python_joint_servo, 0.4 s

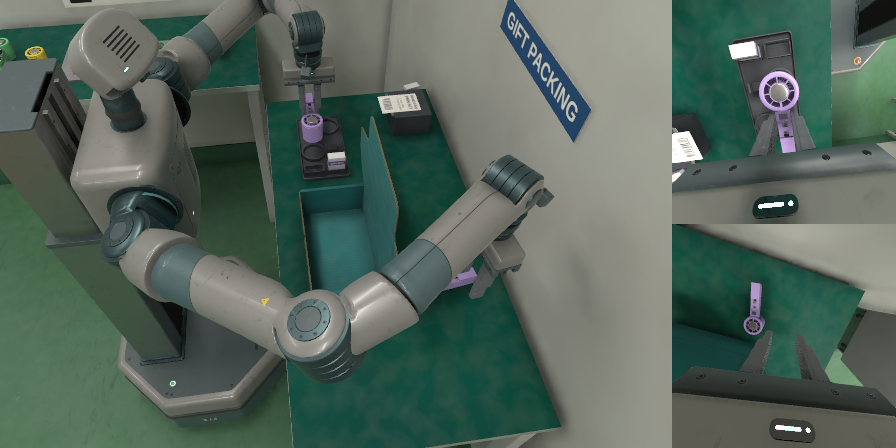R joints 114 44 -96 77 -76 104 -155, 668 -364 210, 0 -1 -100, 15 -99 1, 44. L joints 98 56 -78 133 106 -100 -12, 431 261 105, -1 0 -100, -100 0 1, 24. Torso joints 540. Base. Camera 360 -779 977, 8 60 -80, 99 -14 0
right.servo_j([1.981, 0.771, -1.680, 1.336, -1.331, 1.810, -2.712])
right.gripper.move(0.044)
left.servo_j([1.707, 0.980, -1.368, 2.317, 1.846, -1.751, -0.206])
left.gripper.move(0.024)
torso.move(0.540)
base.move(0.000, 0.000, 0.000)

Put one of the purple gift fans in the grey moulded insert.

right.servo_j([1.982, 0.771, -1.680, 1.337, -1.331, 1.810, -2.712])
left.servo_j([1.684, 0.986, -1.376, 2.331, 1.817, -1.734, -0.208])
left.gripper.move(0.019)
